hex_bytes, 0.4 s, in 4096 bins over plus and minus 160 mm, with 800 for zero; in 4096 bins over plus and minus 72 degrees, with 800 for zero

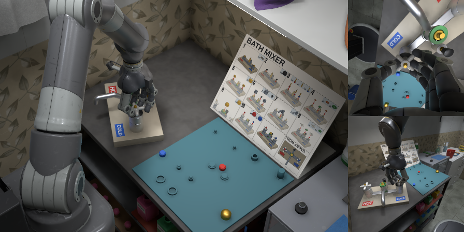R -123 1217 1264, 0 100 0, 57 0 82, 22, tips 0 -25 175, 30 24 178, 0 21 177, -30 22 177. Base. Camera 1343, 0 71 71, 100 0 0

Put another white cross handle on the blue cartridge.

7FC800802800800800DA280079381E80087481880082A806800825809800800800
